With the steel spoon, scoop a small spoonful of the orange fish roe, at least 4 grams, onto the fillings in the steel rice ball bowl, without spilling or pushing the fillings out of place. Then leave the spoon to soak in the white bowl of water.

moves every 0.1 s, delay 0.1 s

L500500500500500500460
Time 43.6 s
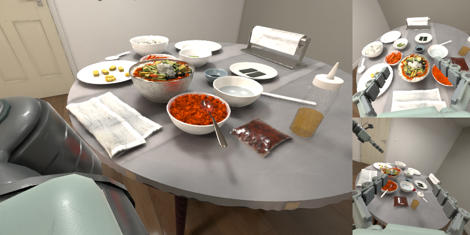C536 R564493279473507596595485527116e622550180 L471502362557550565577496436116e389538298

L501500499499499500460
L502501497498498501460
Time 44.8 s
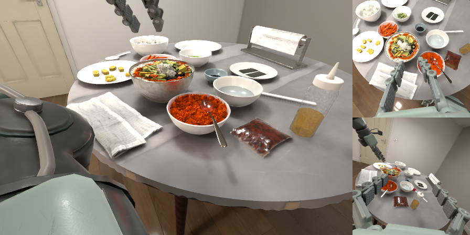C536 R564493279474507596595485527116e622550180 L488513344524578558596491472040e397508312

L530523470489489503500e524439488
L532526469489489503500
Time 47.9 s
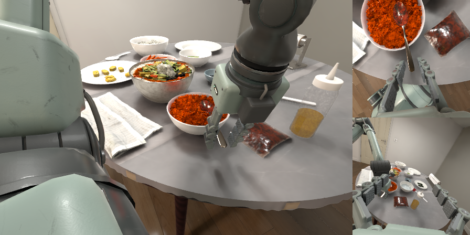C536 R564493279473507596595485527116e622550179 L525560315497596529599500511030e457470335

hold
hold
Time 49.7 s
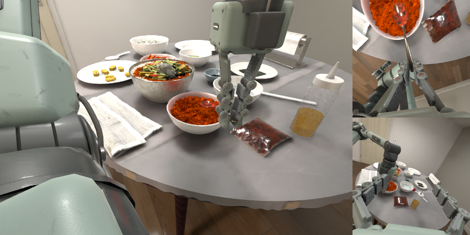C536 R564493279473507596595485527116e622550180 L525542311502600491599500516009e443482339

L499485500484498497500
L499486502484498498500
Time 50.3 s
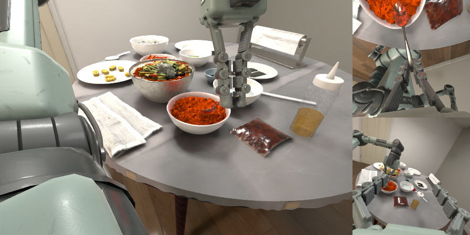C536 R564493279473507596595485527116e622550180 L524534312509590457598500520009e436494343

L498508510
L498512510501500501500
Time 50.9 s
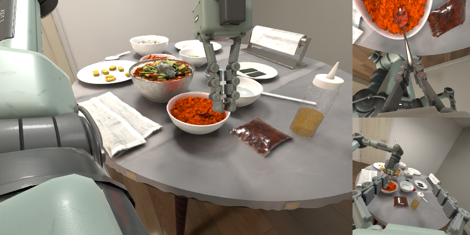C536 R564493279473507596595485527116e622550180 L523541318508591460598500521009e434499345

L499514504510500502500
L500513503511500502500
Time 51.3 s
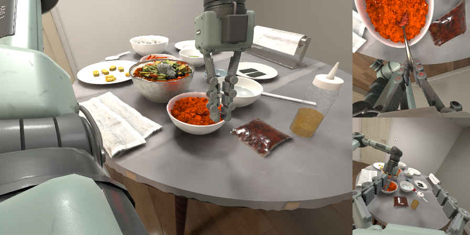C536 R564493279473507596595485527116e622550180 L523547319505597474598501521009e435498345

L500510502512500502500
L500509501513500503500
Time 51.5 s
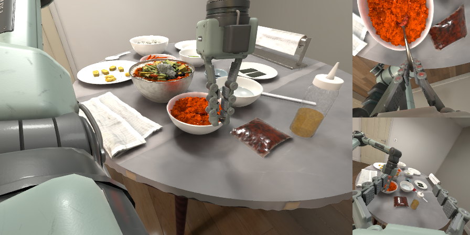C536 R564493279473507596595485527116e622550180 L523549320503599483598500521009e437495344

L500508500513500503500
L500507499513500502500
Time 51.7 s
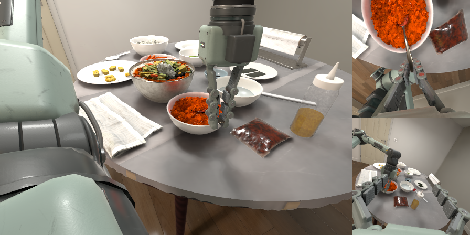C536 R564493279473507596595485527116e622550180 L523551320501600493598501521009e439491343

L499506499513500502500e512483495
L500504499512500502500e514482494
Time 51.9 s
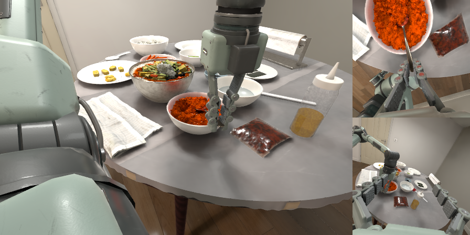C536 R564493279473507596595485527116e622550180 L523553320499600503598500521009e441487342

L501502498511500502500e515481493
L501501497510500502500
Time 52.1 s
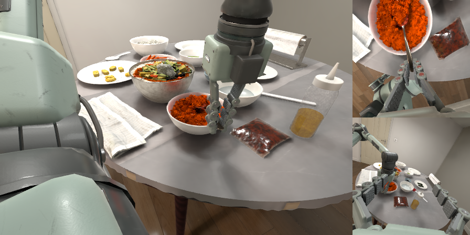C536 R564493279473507596595485527116e622550179 L523554319497599512598500521009e444483341

L500499497509500502500
L500496497508499502500
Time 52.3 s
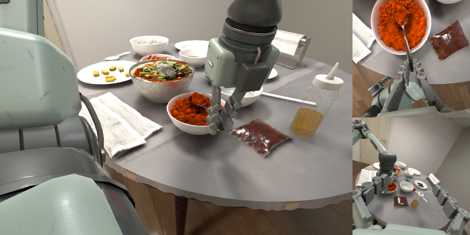C536 R564493279473507596595485527116e622550179 L523554319496598520598500521009e447479339

L501494498507500501500
L501494498506500501500
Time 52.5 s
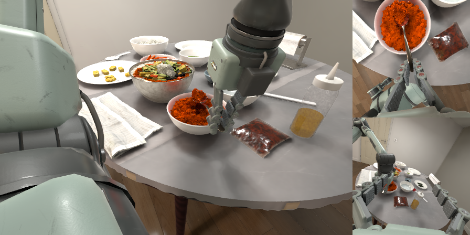C536 R564493279473507596595485527116e622550179 L523553318494597526598500521009e450475337

L500495499504500501500
L500497499502500501500
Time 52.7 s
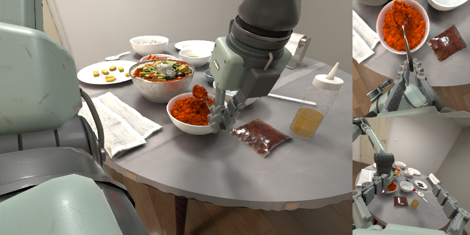C536 R564493279473507596595485527116e622550179 L523552318494595530598500521009e452472335

hold
hold
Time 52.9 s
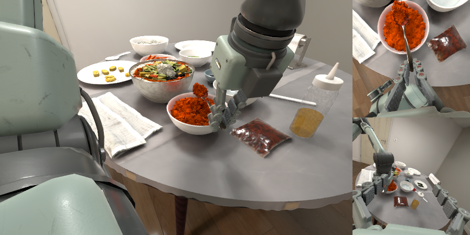C536 R564493279473507596595485527116e622550179 L523551318493595530598500521009e453471334

hold
hold
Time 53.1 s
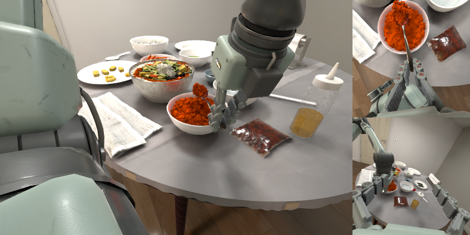C536 R564493279473507596595485527116e622550179 L523551318493595530598500521009e453471334

L499498501501500500500
L499495504501499500500
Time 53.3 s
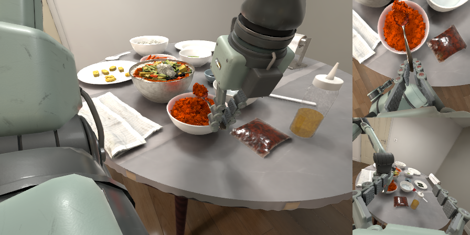C536 R564493279473507596595485527116e622550179 L523551318493595530598500521009e453471334

L499492507501498500500
L499490510501497500500
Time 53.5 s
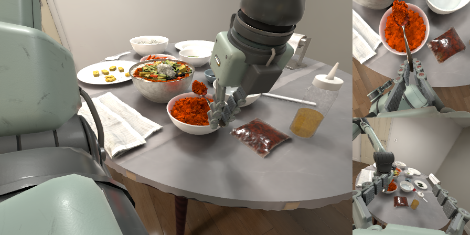C536 R564493279473507596595485527116e622550179 L523550319493595531598500522009e452471334

L498487514501496501500
L497486519501495501500
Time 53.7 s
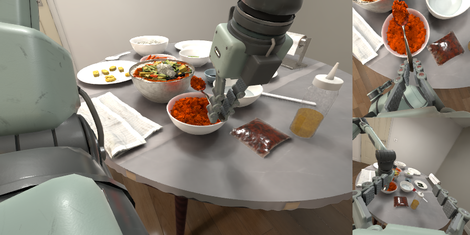C536 R564493279473507596595485527116e622550179 L522547321492595531597500525009e451471333

L497489524501493500500
L497491529501492500500e491511506
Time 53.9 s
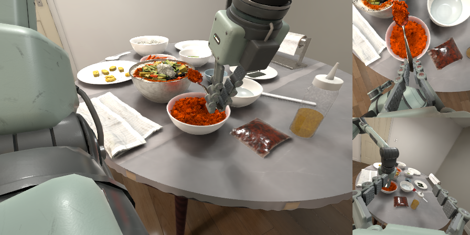C536 R564493279473507596595485527116e622550179 L522545326490595531596501529009e449472334

L496492533501490500500
L496494535500490499500
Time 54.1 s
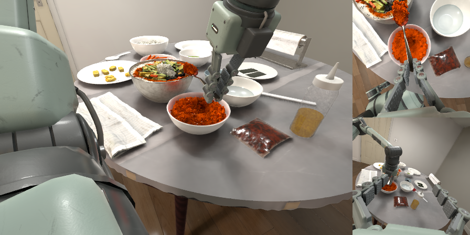C536 R564493279473507596595485527116e622550179 L521543333488595530594500535009e447474335

L495493533498492497500
L494493529496494495500
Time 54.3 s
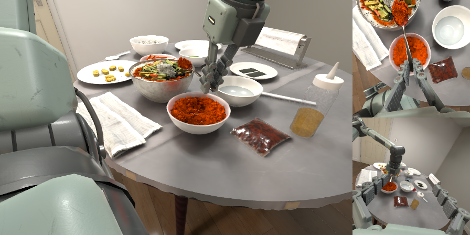C536 R564493279473507596595485527116e622550180 L520541340487595528591500542009e445477336

L493492524494496493500
L493490519492498491500
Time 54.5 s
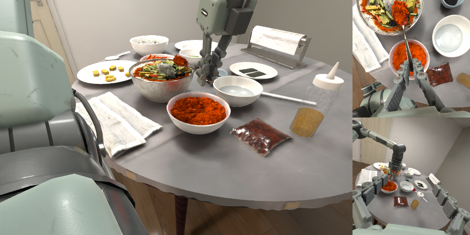C536 R564493279473507596595485527116e622550180 L518539346491597524589497546009e441481338

L493488514491499489500
L494486510491499487500
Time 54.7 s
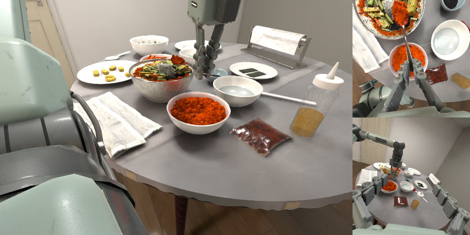C536 R564493279473507596595485527116e622550180 L517537350498599517588494547009e435487339

L494484507491500486500
L494483505491501486500
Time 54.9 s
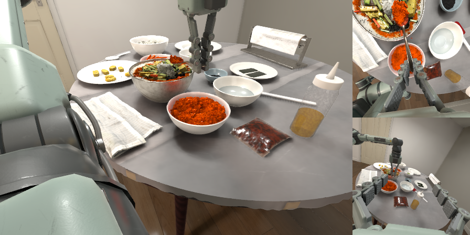C536 R564493279473507596595485527116e622550180 L516534352509599509587487549009e430495340

L494483504491500486500
L493484504490500486500
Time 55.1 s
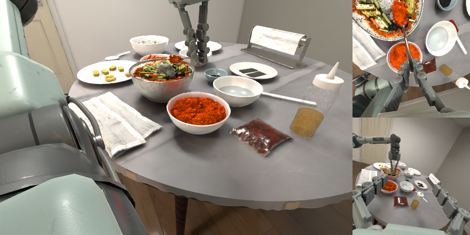C536 R564493279473507596595485527116e622550180 L514530353520598502585481549009e425503341

L491485505490500486500
L491485506490500485500
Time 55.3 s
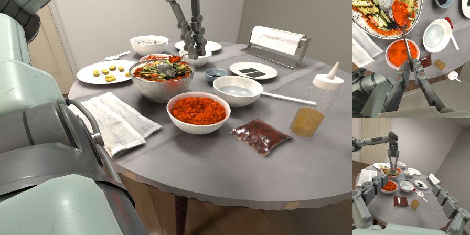C536 R564493279473507596595485527116e622550180 L512526354531595495583476551009e423511342

L490486507491500486500
L489487507491501486500
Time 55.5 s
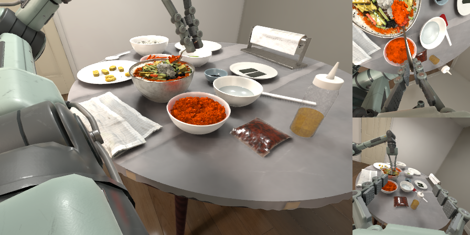C536 R564493279473507596595485527116e622550180 L510523355542590488579470553009e421520343

L489486507490501485500
L488486507490500485500
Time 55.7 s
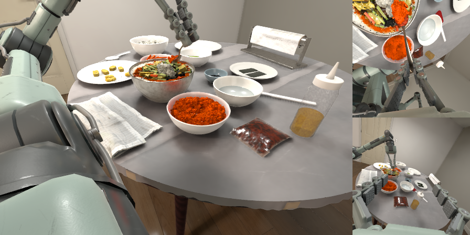C536 R564493279473507596595485527116e622550180 L508520357552583481576465555009e421528343

L488486507491500486500e503527500
L488487508491500486500e503524499
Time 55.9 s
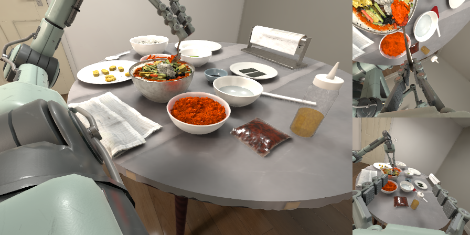C536 R564493279473507596595485527116e622550180 L505517359562575475571460558009e422536344

L489489507492500487500e504522499
L490490506493500488500
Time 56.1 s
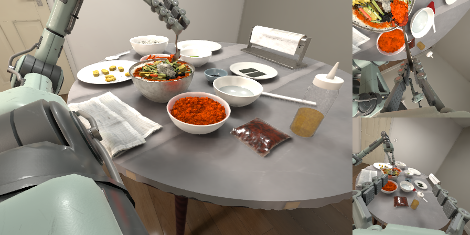C536 R564493279473507596595485527116e622550180 L502514360569566471567457560009e423541344

L493493504495500492500
L496496503497500496500
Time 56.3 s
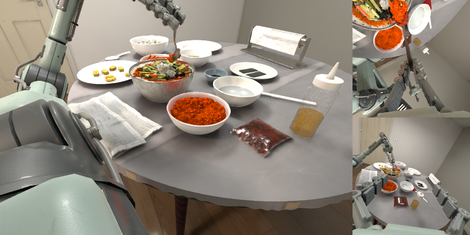C536 R564493279473507596595485527116e622550180 L500512361575558467563454563009e424546343

L498498501499500498500
hold
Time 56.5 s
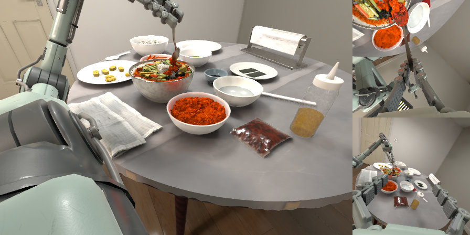C536 R564493279473507596595485527116e622550180 L499512362576556466562454563009e425547343

hold
hold
